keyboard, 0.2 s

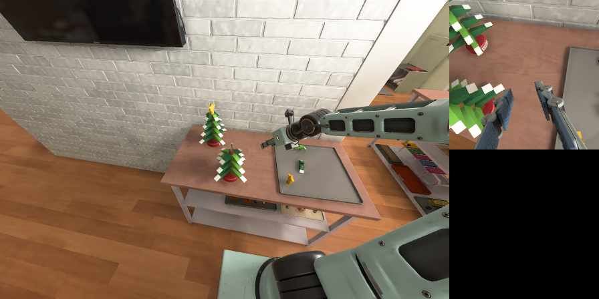R 208 479 511, -19 82 54, 94 0 33, 42. Base. Camera 688, 0 71 71, 100 0 0

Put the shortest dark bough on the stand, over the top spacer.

> d41 f20 w5 i1 e8
